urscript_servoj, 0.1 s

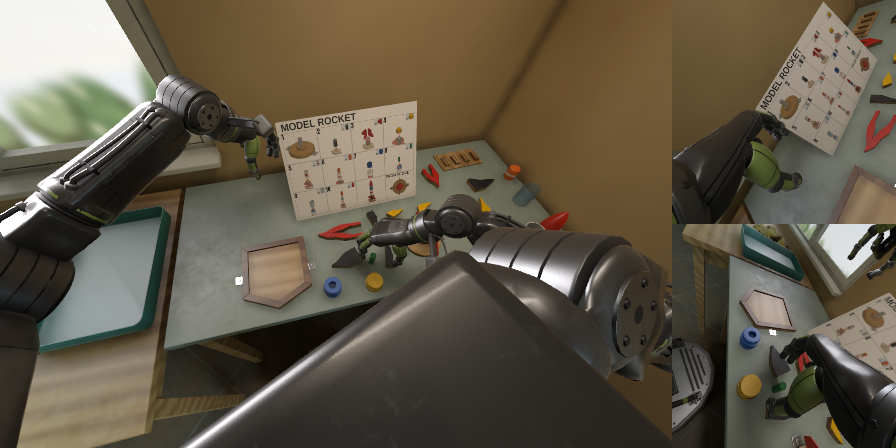R joints -47 44 24 137 64 -57 -20, 245 -282 116, -3 8 -100, 82 58 2, 64, tips 15 7 124, 24 86 125, 6 86 125, -10 40 66, -22 39 60. L joints 80 1 -75 71 65 -65 17, 536 -150 273, -1 0 -100, -62 78 0, 62, tips 15 -8 125, 24 -85 126, 7 -85 126, -10 -40 66, -22 -39 60. Torso joints 478. Base. Camera 80 -42 674, 46 -31 -83, -56 -83 0
servoj([-0.8238, 0.7737, 0.4220, 2.3935, 1.1199, -0.9927, -0.3522]) # right
rq_move(85) # right
set_thumb([0.015, 0.007, 0.124]) # right
set_index([0.024, 0.086, 0.125]) # right
set_middle([0.006, 0.086, 0.125]) # right
set_ring([-0.010, 0.040, 0.066]) # right
set_little([-0.022, 0.039, 0.060]) # right
servoj([1.3881, 0.0092, -1.3108, 1.2305, 1.1313, -1.1284, 0.3008]) # left
rq_move(90) # left
set_thumb([0.015, -0.008, 0.125]) # left
set_index([0.024, -0.085, 0.126]) # left
set_middle([0.007, -0.085, 0.126]) # left
set_ring([-0.010, -0.040, 0.066]) # left
set_little([-0.022, -0.039, 0.060]) # left
set_torso([0.478])
set_base([0.000, 0.000, 0.0000])

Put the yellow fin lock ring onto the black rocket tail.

servoj([-0.8244, 0.8363, 0.2934, 2.3270, 1.1730, -0.9366, -0.6453]) # right
rq_move(83) # right
set_middle([0.006, 0.087, 0.125]) # right
set_ring([-0.010, 0.040, 0.065]) # right
set_little([-0.021, 0.039, 0.060]) # right
servoj([1.3891, 0.0082, -1.3103, 1.2290, 1.1321, -1.1290, 0.3001]) # left
set_middle([0.007, -0.086, 0.126]) # left
set_little([-0.021, -0.039, 0.059]) # left
set_base([0.000, 0.000, -0.0001])
